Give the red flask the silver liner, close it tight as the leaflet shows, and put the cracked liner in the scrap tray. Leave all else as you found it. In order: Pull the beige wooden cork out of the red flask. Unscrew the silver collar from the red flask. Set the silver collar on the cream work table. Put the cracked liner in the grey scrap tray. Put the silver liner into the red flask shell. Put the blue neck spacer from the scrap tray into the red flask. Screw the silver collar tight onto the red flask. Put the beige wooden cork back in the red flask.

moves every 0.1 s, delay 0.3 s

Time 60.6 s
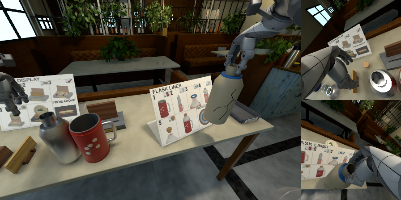C533 R574534352500600500513500599035t514524634i525575636m506576636r489547560e638520278 L385559327500600500560500420065t512489634i526409636m507409635r489457571e353511229

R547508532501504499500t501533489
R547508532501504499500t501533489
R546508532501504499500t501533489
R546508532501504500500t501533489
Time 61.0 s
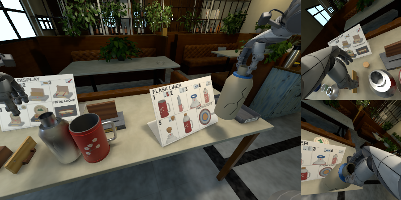C533 R595538364499600499518501598035t514524634i525575636m506576636r489547560e640523273 L385559327500600500560500420065t512489634i526409636m507409635r489457571e353511229

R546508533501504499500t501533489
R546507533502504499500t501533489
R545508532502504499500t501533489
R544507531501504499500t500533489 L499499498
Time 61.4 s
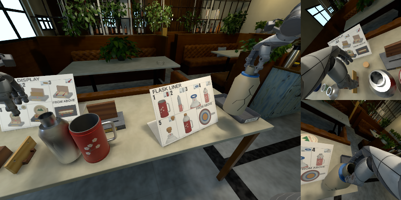C533 R614543378499600499523501597035t514524634i525575636m506576636r489547560e639523275 L385559327500600500561500420065t512489634i526409636m507409635r489457571e353511229

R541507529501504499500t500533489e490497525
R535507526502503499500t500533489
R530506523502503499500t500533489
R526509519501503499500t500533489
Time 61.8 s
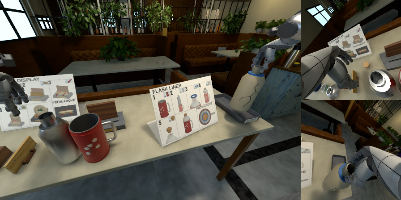C533 R634547391499600499529501596035t514524634i525575636m506576636r489547560e637523283 L385558327500600500561500420065t512489634i526409636m507409635r489457571e353511229

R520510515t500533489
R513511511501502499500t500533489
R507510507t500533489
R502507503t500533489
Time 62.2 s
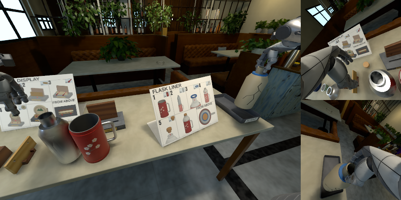C533 R648551401499600499533501595035t514524634i525575636m506576636r489547560e633523291 L385558327500600500561500420065t512489634i526409636m507409635r489457571e353511229

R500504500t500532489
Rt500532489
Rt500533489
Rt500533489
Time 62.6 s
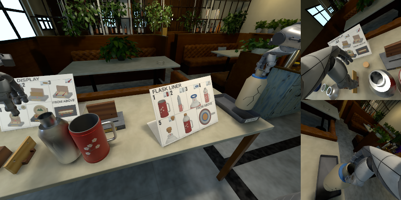C533 R652556404500600500534500594035t514524634i525575636m506576636r489547560e632524294 L385558327500600500561500420065t512489634i526409636m507409635r489457571e353511228

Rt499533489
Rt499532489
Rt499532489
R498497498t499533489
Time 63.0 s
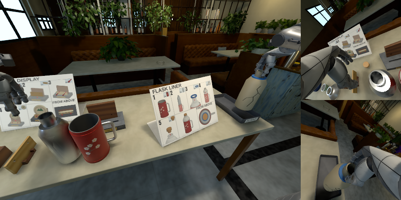C533 R652557405500600500534500594035t514524634i525575635m506576636r489547560e632524294 L385558327500600500561500420065t512489634i526409636m507409635r489457571e353511229

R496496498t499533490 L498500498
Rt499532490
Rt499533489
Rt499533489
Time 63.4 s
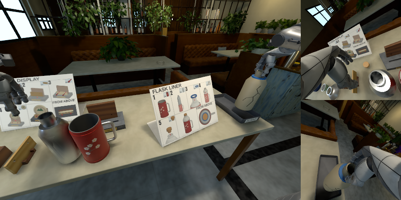C533 R652557405500600500534500594035t514524634i525575635m506576636r489547560e632524294 L385558327500600500561500420065t512489634i526409636m507409635r489457571e353511229

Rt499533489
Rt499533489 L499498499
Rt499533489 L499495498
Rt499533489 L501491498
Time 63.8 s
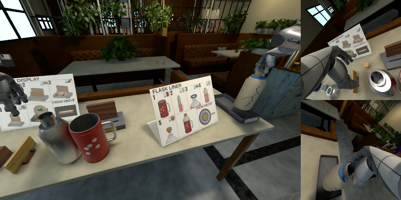C533 R652557404500600500534500594035t514524634i525575635m506576636r489547560e632524294 L384559327500600500561500420065t512489634i526409636m507409635r489457571e353511228

Rt498533489 L506486498
Rt498533490 L513485498
Rt498533490 L523489498
Rt498533489 L530495498
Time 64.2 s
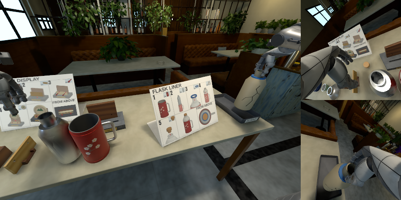C533 R652557405500600500534500594035t514524634i525575635m506576636r489547560e632524294 L385557327500600500561500420065t512489634i526409636m507409635r489457571e353511228

Rt498533489 L531501498
Rt498533489 L526505497
Rt498533489 L517510498
Rt498533489 L509513498
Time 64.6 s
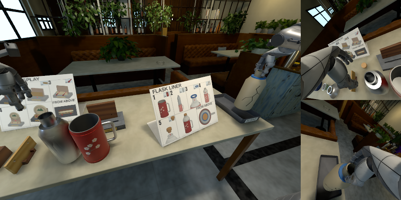C533 R652557405500600500534500594035t514524634i525575635m506576636r489547560e632524294 L393553327500600500561500420065t512489634i526409636m507409635r489457571e355508233

Rt498533489 L503511498
Rt498533489 L500507498
Rt498533489
Rt498533489
